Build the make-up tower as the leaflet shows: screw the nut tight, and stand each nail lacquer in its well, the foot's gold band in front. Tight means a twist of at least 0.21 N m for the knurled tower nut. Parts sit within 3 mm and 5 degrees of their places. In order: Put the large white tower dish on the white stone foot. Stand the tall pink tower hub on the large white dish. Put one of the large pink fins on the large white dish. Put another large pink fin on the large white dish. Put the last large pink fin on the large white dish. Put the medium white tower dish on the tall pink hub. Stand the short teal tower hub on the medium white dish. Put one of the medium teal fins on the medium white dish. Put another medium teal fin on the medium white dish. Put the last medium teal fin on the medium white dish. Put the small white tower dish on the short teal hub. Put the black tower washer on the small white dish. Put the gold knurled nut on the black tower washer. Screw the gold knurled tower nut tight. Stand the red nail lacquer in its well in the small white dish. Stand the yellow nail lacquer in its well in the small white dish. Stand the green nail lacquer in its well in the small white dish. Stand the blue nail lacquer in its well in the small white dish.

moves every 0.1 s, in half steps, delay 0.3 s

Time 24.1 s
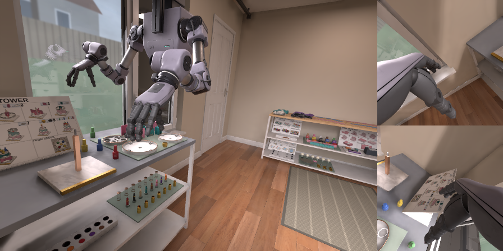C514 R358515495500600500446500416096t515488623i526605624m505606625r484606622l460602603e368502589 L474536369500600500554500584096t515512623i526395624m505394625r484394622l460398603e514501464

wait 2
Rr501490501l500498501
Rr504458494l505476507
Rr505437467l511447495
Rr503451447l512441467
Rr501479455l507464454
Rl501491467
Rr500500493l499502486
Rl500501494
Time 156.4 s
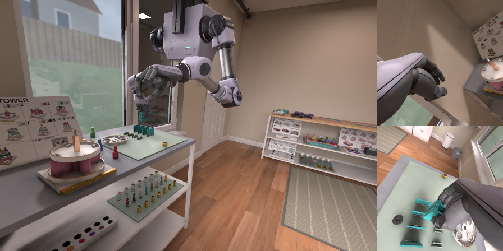C514 R429559540493598518565518427029t515524624i522569626m505569625r488543556l472540551e464501609 L467514392457582463579554529015t515468625i522438625m505438626r489460566l473462559e556516473

B488535565
B487538571
B487539572
B488536568
B489531559
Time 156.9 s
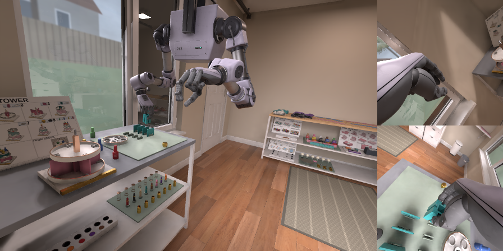C514 R444559521490598517578518441029t515524624i522569626m505569625r488543556l472540551e464501595 L510514383465582456572554544015t515468625i522438625m505438626r489460566l473462559e581516480

B491524546
B495516530
B498507514
hold
hold
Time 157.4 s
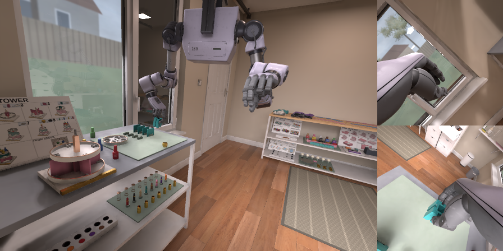C514 R462559505487598514588518457029t515524624i522569626m505569625r488543556l472540551e467501582 L553514383474582450562554557015t515468625i522438625m505438626r489460566l473462559e604516491

hold
hold
R489494481498510501500
R473488460497520500500
R459484441497528500500
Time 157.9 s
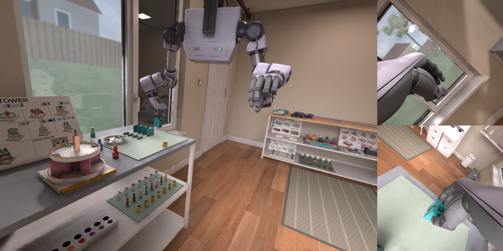C514 R461559505487598514589518457029t515524624i522569626m505569625r488543556l472540551e467501582 L553514383474582449561554557015t515468625i522438625m505438626r489460566l473462559e604516492

R452482431496534501500
R453480425494536499500
R452478424493538500500
R450478425493538500500
R453480428493536500500
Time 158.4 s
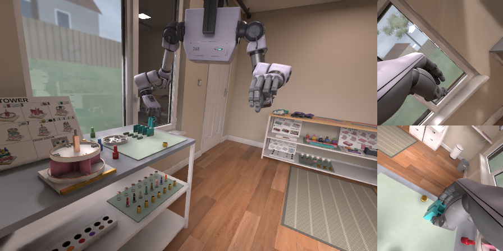C514 R452555490490599514575517436029t515524624i522569626m505569625r488543556l472540551e452503576 L554514383474582449561554557015t515468625i522438625m505438626r489460566l473462559e604516492

R451478426496536501500
R451478426496536501500
R453478425494538502500
R450480425494538502500
R453480425494536502500
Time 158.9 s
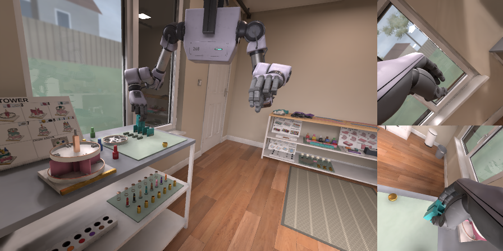C514 R440549471495599512550513415029t515524624i522569626m505569625r488543556l472540551e442506564 L554514383474582449561554557015t515468625i522438625m505438626r489460566l473462559e604516492

R452478424493536500500
R453478425493538500500
R453480428496538501500
R451480426496538501500
R452478424494536502500
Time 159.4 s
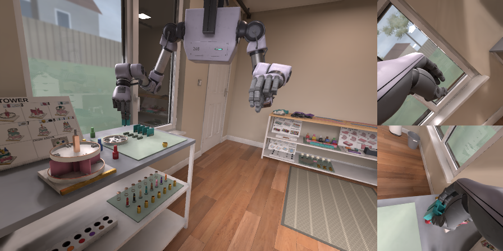C514 R427544452499600508519508402029t515524624i522569626m505569625r488543556l472540551e442511547 L553514383474582449561554557015t515468625i522438625m505438626r489460566l473462559e604516492

R451478426494536502500
R453480425494538502500
R454480427497538502500
R453478425497538502500
R452478424494536502500
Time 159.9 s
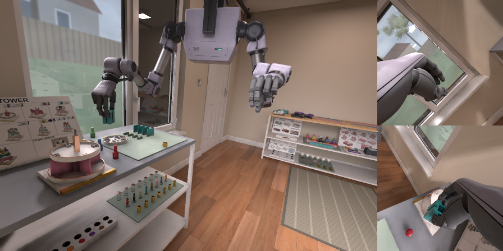C514 R415539432501600504486504401029t515524624i522569626m505569625r488543556l472540551e444514526 L553514383474582449561554557015t515468625i522438625m505438626r489460566l473462559e604516492

R451480426494536502500
R455486429494536502500
R459494433497534502500
R473516456497522502500
R489532481
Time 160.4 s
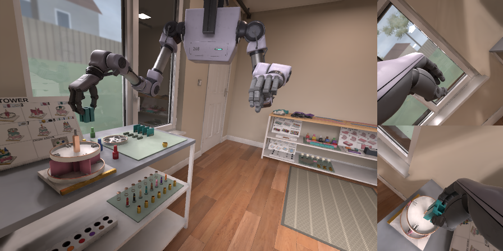C514 R402533413502600499454500411029t515524624i522569626m505569625r488543556l472540551e446511504 L553514383474582449561554557015t515468625i522438625m505438626r489460566l473462559e604516492

R499530498500502503500
hold
hold
hold
R498512504500498500500
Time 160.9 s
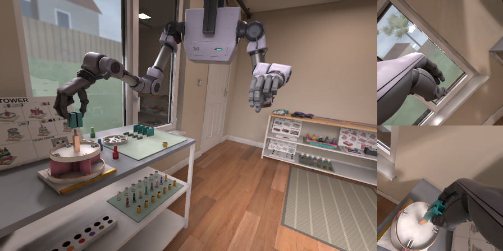C514 R399538407501600498445499416029t515524624i522569626m505569625r488543556l472540551e448510498 L554514383474582449561554557015t515468625i522438625m505438626r489460566l473462559e604516492

R496524505500496500500
R496530505
R500530503
R500526500
R500522500
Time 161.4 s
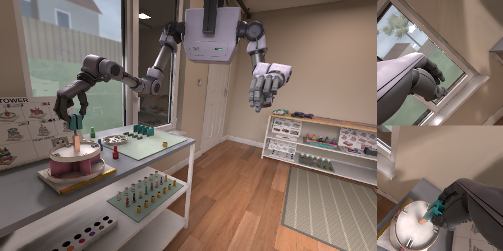C514 R398541408500600498447499415029t515524624i522569626m505569625r488543556l472540551e448510499 L553514383474582449561554557015t515468625i522438625m505438626r489460566l473462559e604516492

R500516500
R500518500
R500524500
R500532500
R500542500
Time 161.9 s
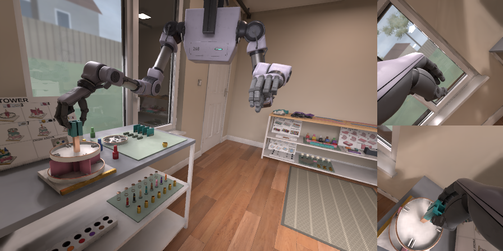C514 R398547408501600498447499415029t515524624i522569626m505569625r488543556l472540551e449511500 L554514383474582449561554557015t515468625i522438625m505438626r489460566l473462559e604516492

R500548500
R500546500
R500542500
R500534500
R500522500
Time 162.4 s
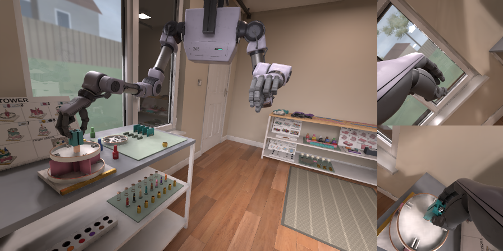C514 R398558408501600498447499415029t515524624i522569626m505569625r488543556l472540551e450511500 L554514383474582449561554557015t515468625i522438625m505438626r489460566l473462559e604516492

R500510500
hold
hold
Rt501516496i499491497m500493497
Rt501500500i500499500m500499500
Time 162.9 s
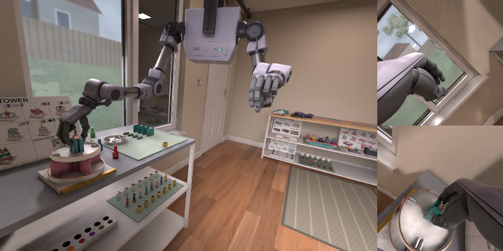C514 R398563408500600498447499415030t515524624i522569626m505569625r488543556l472540551e450511500 L554514383474582449561554557015t515468625i522438625m505438626r489460566l473462559e604516492

Rt500499500i500501500m500501500
hold
Rt500500499i500501500m500501500
Ri500501500m500501500
Rt500496500i500505500m500505500
Rt500493501i501508500m500508500r500498505l500499504
Rt500491501i501509500m500509500r500497506l501498505
Rt500495500i501505500m500505500r500498508l501498506
Rl500499504
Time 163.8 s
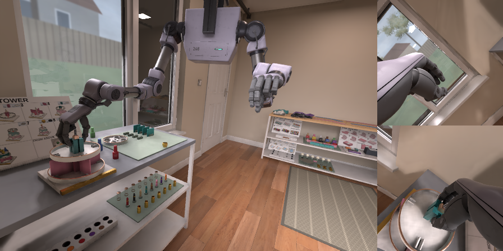C514 R398563408500600498447499415039t515519624i523574626m505574626r488543556l472540551e450511500 L554514383474582449561554557015t515468625i522438625m505438626r489460566l473462559e604516492

Rr500500504l500500503
hold
Rl500500501
hold
hold
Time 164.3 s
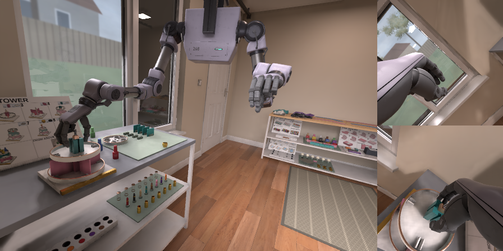C514 R398563408500600498447499415052t515513624i523580626m505580626r489540566l473537559e450511500 L554514383474582449561554557015t515468625i522438625m505438626r489460566l473462559e604516492

hold
R500478500
R501452502t500501500
R502422506
R506414518502504499500t500502500i500499500m500499500
R515434548502516499500t500504500i500497499m500497499
R524472581502526499500t500501500i500498500m500498500
R533506600502532499500t500503500i500498500m500498500
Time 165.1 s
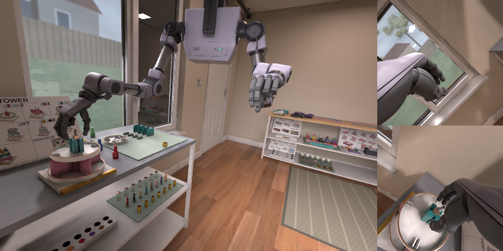C514 R398551408500600498447498415051t515514624i523580626m505580626r489540566l473537559e449511502 L554514383474582449561554557015t515468625i522438625m505438626r489460566l473462559e604516492

R534520604502532499500t500508499i500496499m500496499r500500498l500500499
R534526604502534499500t499500500i500499500m500499500r500500501l500500501
R534528604502534499500t500505500i500496500m500497500r500500499l500500499
R534528604502534499500t500499500i500499500m500500501r500500501l500500501
R534526604502532499500t501503500i500498500m500498500
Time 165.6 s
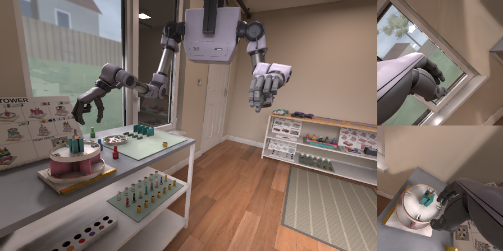C514 R405547430500600498428499430040t515520624i523576625m505576625r489540565l473537559e458518522 L554514383474582449561554557015t515468625i522438625m505438626r489460566l473462559e604516492

R534526601502532499500t501509499i500496500m500495499r500500498l500500499
R534526601502532499500t500501500i500498500m500497500r500500501l500501500
R534526601503532500500t500503500i500498500m500498500r500501500l500500499
R533526602503534500500t499497501r500500501l500500501
R534528604502534499500t500501500i500499500m500499500
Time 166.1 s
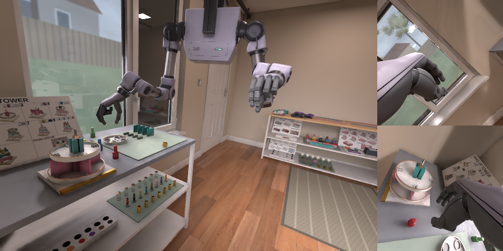C514 R414554456500600498411500454031t516525624i523572625m505572625r489540565l473538559e471518544 L554514383474582449561554557015t515468625i522438625m505438626r489460566l473462559e604516492

R533526602500532500500t500506499i500496499m500496499r500500498l500500499
R534526604502532499500t500501500i500501500m500501500r500500501l500500501
R534526601502532499500t500504500i500498500m500498500r500500501l500500499
R533526600502532499500t500498501i500501501m500500501l500500501
R533526602503534500500t500500501i500497500m500496500
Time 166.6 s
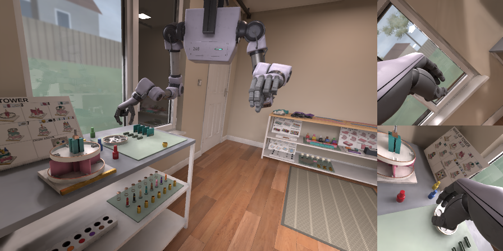C514 R423560483500600498402500482027t515527624i522569625m505569625r489540565l473538559e484511564 L553514383474582449561554557015t515468625i522438625m505438626r489460566l473462559e604516492

R534524604503534500500t500505499r500500499l500500499
R533524600500532500500t500502500m500499500r500499500l500499500
R534526601500532500500r500500501l500500501
R534526601502532499500t500505499i500498500m500498500r500500499l500501500
R533526600502532499500t500501500i500499500m500499500r500501500l500501500
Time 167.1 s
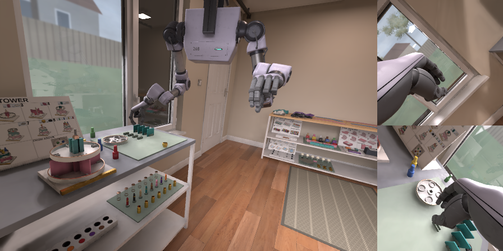C514 R431567509500600499401500512022t515530624i522568625m505567625r489540566l473538559e494500579 L554514382474582449561554557015t515468625i522438625m505438626r489460566l473462559e604516492

R530522592502530499500i500497500m500497500
R524518574502524499500t500502500i500498500
R517512554500518500500t500499500i500500501m500499500
R508506529t500501500i500499500m500499500
Rt500498500
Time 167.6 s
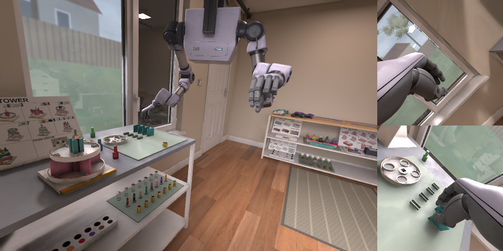C514 R440573534501600500408501538019t515531624i522565625m505565625r489540566l473538559e499489590 L553514383474582449561554557015t515468625i522438625m505438626r489460566l473462559e604516492

hold
hold
hold
hold
hold
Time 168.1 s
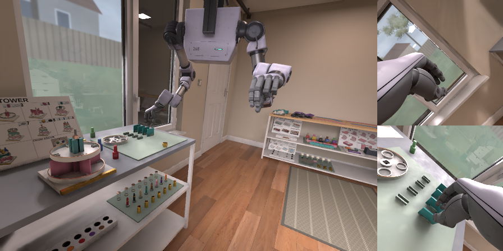C514 R441574539500600499410501543018t515530624i522564625m505564625r489540566l473538559e499487591 L554514383474582449561554557015t515468625i522438625m505438626r489460566l473462559e604516492

hold
R502514499503502500500
R503530498
R505536496
R503534500
R501530502
R500528500
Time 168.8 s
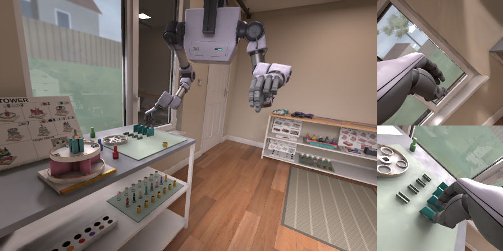C514 R442579539500600501410500544018t515530624i522564625m505564625r489540566l473538559e499490589 L554514383474582449561554557015t515468625i522438625m505438626r489460566l473462559e604516492

R500518500
hold
hold
Rt500501500i500499500m500498500
Rt500504500i500496500m500495500
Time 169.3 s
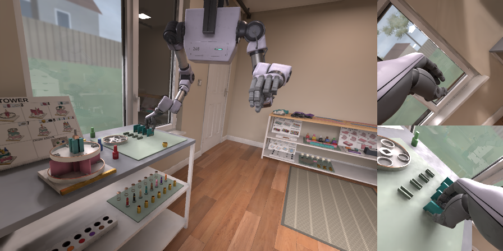C514 R442584539500600501410500544018t515530624i522564625m505564625r489540566l473538559e498492587 L554514383474582449561554557015t515468625i522438625m505438626r489460566l473462559e604516492

hold
Rt500504500i500495500m500495500
Rt500504500i500495500m500495500
Ri500495500m500495500
Rt500504500i500495500m500495500
Rt500504500i500495500m500495500
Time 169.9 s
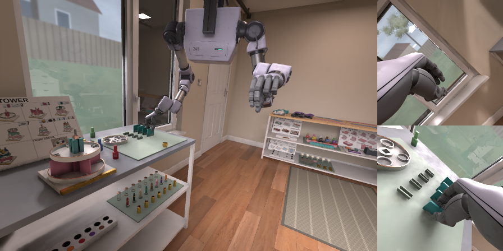C514 R442584539500600501410500544008t515535624i521559625m505558625r489540566l473538559e498492587 L554514383474582449561554557015t515468625i522438625m505438626r489460566l473462559e604516492

Rt500501500i500499500m500499500
Rt501512496i500495498m500495497r500500498l500500499
R500498500t503523490i499490495m500490494r500500497l500500497
R500482500t504529486i499485493m500487492r500500497
R499466498m500487492r500500497l500500498
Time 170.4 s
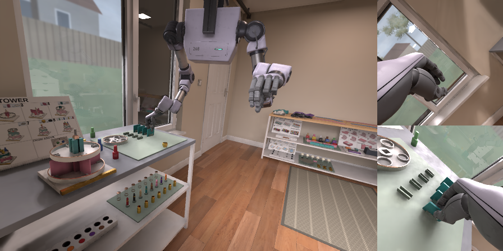C514 R442584539500600501410500544001t515537625i521554626m505553626r489540566l473538559e498492588 L553514383474582449561554557015t515468625i522438625m505438626r489460566l473462559e604516492

R500458497t504528487i499484493m500485492r500500497l500500498
R500462497m500486492r500500497l500500498
R500476500r500500497l500500498
hold
Rr500501497l500501498
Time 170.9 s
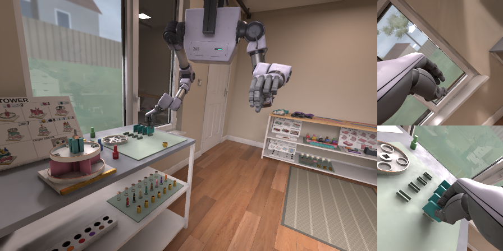C514 R442578539500600501410500544000t515540624i521554625m505552625r489541561l473538556e500489590 L554514383474582449561554557015t515468625i522438625m505438626r489460566l473462559e604516492

R500500500
R500498497
R495494479r500501499l500501498
R485490456
R478484429
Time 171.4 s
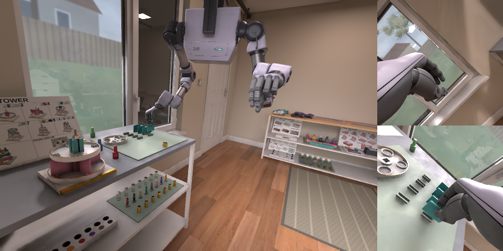C514 R442576539500600501410500544000t515540624i521554625m505552625r488542557l473539553e500489590 L554514383474582449561554557015t515468625i522438625m505438626r489460566l473462559e604516492

R473480416501500502500
R470478401
R469476399500498503500
R470476401
R469476399
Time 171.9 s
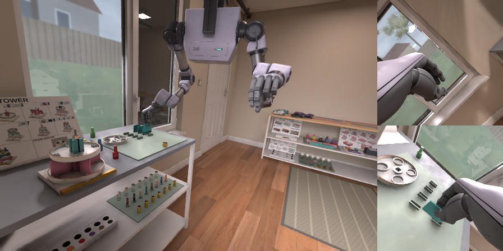C514 R437572524500600501410499544000t515540624i521554625m505552625r488542556l472540551e498500578 L554514383474582449561554557015t515468625i522438625m505438626r489460566l473462559e604516492

R469476399501500502500
R467476400
R470476401500498503500
R470476401
R469476399
